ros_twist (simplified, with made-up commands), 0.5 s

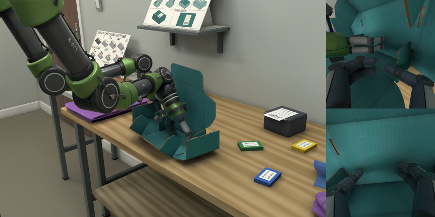R 582 -41 20, 18 2 -98, -1 100 2, 79, tips 0 -49 145, 12 48 146, -12 46 147. L 601 62 79, 18 -71 -68, 18 70 -69, 14, tips 0 15 128, 12 -16 130, -12 -16 130. Base. Camera -68 -1004 575, 48 80 -35, 85 -53 -4

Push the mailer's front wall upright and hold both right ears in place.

right_twist: {linear: {x: -0.018, y: -0.022, z: 0.075}, angular: {x: -0.03, y: -0.02, z: -0.01}}
right_gripper: {position: 0.049}
right_thumb: {thumb_x: 0.000, thumb_y: 0.029, thumb_z: -0.033}
right_index: {index_x: 0.000, index_y: -0.031, index_z: -0.032}
right_middle: {middle_x: 0.000, middle_y: -0.031, middle_z: -0.033}
left_twist: {linear: {x: 0.001, y: 0.000, z: -0.001}, angular: {x: 0.00, y: 0.00, z: 0.00}}
left_gripper: {position: 0.025}
left_thumb: {thumb_x: 0.000, thumb_y: 0.006, thumb_z: 0.004}
left_index: {index_x: 0.000, index_y: 0.000, index_z: 0.000}
left_middle: {middle_x: 0.000, middle_y: 0.000, middle_z: 0.000}
cmd_vel: {linear: {x: 0.000, y: 0.000}, angular: {z: 0.000}}
